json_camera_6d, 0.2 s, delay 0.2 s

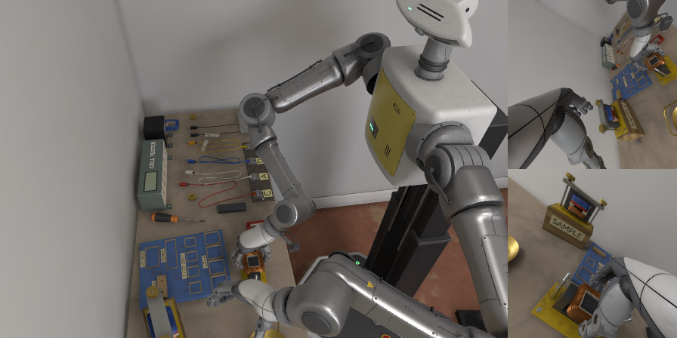R -7 284 1164, -2 71 71, -99 9 -12, 58, tips 12 8 134, 26 82 135, 7 82 135, -11 47 60. L -32 314 772, -44 78 44, 61 62 -49, 104, tips 9 10 133, 25 -112 135, 6 -113 135, -11 -113 131. Base. Camera 1109, 0 -70 -71
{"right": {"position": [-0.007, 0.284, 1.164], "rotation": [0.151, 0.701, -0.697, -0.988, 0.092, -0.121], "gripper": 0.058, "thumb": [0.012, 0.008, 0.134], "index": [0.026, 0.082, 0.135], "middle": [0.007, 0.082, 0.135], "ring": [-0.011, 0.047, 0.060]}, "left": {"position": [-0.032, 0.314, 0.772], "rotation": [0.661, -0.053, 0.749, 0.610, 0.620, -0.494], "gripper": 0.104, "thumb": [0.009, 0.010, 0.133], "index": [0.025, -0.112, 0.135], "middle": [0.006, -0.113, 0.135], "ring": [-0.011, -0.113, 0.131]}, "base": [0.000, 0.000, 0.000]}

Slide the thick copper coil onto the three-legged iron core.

{"right": {"position": [-0.007, 0.292, 1.171], "rotation": [0.151, 0.701, -0.697, -0.988, 0.093, -0.120], "gripper": 0.043, "thumb": [0.009, 0.030, 0.132], "index": [0.025, 0.072, 0.134], "middle": [0.007, 0.072, 0.133], "ring": [-0.011, 0.046, 0.061]}, "left": {"position": [-0.032, 0.313, 0.772], "rotation": [0.661, -0.053, 0.749, 0.610, 0.619, -0.495], "gripper": 0.104, "thumb": [0.009, 0.010, 0.133], "index": [0.025, -0.112, 0.135], "middle": [0.006, -0.113, 0.135], "ring": [-0.011, -0.113, 0.131]}, "base": [0.000, 0.000, 0.000]}
